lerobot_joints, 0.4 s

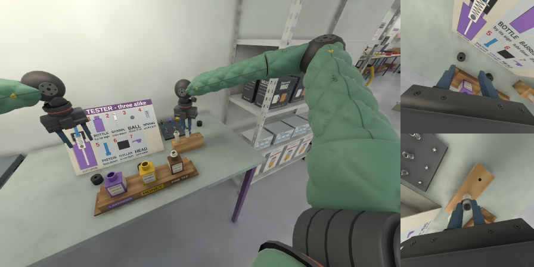R joints 121 47 -125 112 -74 73 96, 724 -243 144, -1 0 -100, -64 -77 1, 21. L joints 105 49 -97 111 -79 91 82, 720 203 212, 0 0 -100, 34 -94 0, 54. Torso joints 624. Base. Camera 143 -39 540, 73 -36 -58, -44 -90 0
{"right_j1.pos": 121.5, "right_j2.pos": 47.2, "right_j3.pos": -125.3, "right_j4.pos": 111.9, "right_j5.pos": -74.3, "right_j6.pos": 72.6, "right_j7.pos": 95.7, "right_grip.pos": 19, "left_j1.pos": 105.3, "left_j2.pos": 49.0, "left_j3.pos": -96.6, "left_j4.pos": 111.3, "left_j5.pos": -79.2, "left_j6.pos": 90.9, "left_j7.pos": 82.0, "left_grip.pos": 49, "t1.pos": 624.3, "forward.pos": 0.0, "left.pos": 0.0, "turn_left.pos": 0.0}

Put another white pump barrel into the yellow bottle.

{"right_j1.pos": 127.5, "right_j2.pos": 46.7, "right_j3.pos": -122.5, "right_j4.pos": 111.2, "right_j5.pos": -68.1, "right_j6.pos": 78.4, "right_j7.pos": 94.9, "right_grip.pos": 16, "left_j1.pos": 105.3, "left_j2.pos": 49.0, "left_j3.pos": -96.7, "left_j4.pos": 111.3, "left_j5.pos": -79.2, "left_j6.pos": 90.9, "left_j7.pos": 82.0, "left_grip.pos": 49, "t1.pos": 624.9, "forward.pos": 0.0, "left.pos": 0.0, "turn_left.pos": 0.0}
